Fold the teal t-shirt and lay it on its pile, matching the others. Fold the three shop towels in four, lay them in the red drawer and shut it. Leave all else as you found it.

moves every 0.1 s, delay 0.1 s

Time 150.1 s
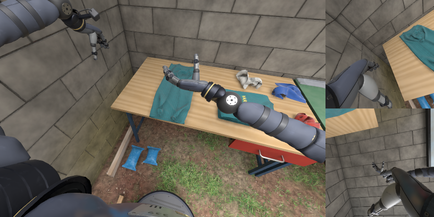C551 R519566359478453585407536496096t515488623i521606624m504606625r487607622l471604602e615580270 L425572398500600500485500401096t515512623i521396625m504394625r487393621l472396602e388531302 E515550

R520535513462513549500e489528494
R519540509465514548500e489526494
R517543504467515546500e489524493
R514545499469515543500e489522493
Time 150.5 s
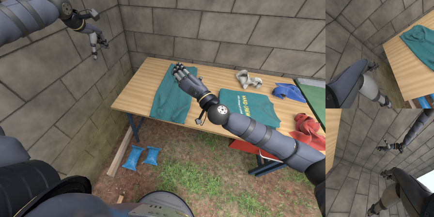C551 R529584365515507599408464516096t515488623i521606624m504606625r487607622l471604602e610591268 L425572398500600500485500401096t515512623i521396625m504394625r487393621l472396602e388531302 E515550

R511545495471515540500e489520493
R509544492474516537500e489519493
R506541489477516533500e490517493
R504538487479516529500e491515494
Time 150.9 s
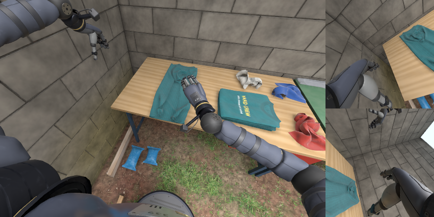C551 R533606361516557580449435557096t515488623i521606624m504606625r487607622l471604602e605601264 L425572398500600500485500401096t515512623i521396625m504394625r487393621l472396602e388531302 E515550

R503534486482515524500e491513495
R501529486484513520500e493511495
R501524487487511517500e494508495
R500518488490509513500e495507496
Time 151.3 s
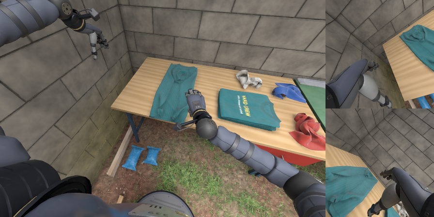C551 R534621354506581559487442580096t515488623i521606624m504606625r487607622l471604602e602606262 L425572398500600500485500401096t515512623i521396625m504394625r487393621l472396602e388531302 E515550

R500513491492507509500e496505498
R500509494495504505500e497503499
R500504498498502502500
hold
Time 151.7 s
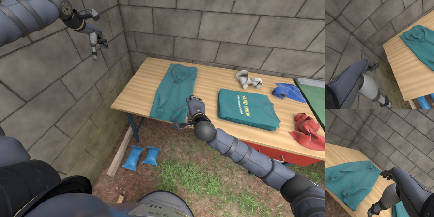C551 R534627351501586550501450586096t515488623i521606624m504606625r487607622l471604602e600609260 L425572398500600500485500401096t515512623i521396625m504394625r487393621l472396602e388531302 E515550

hold
hold
R500500500t500508501i500497501m500497500r500497500l501498501 L507504495501501500500t500492502i500503501m500503500r500504500l500502501
R500502500t500516501i500489501m500488500r500489500l501492504 L514509490503502499500t500483502i500512501m500511500r500512500l501509504
R499503500t500515501i500489501m500488500r500489500l501492504 L522515484505503498500m500512500r500512500
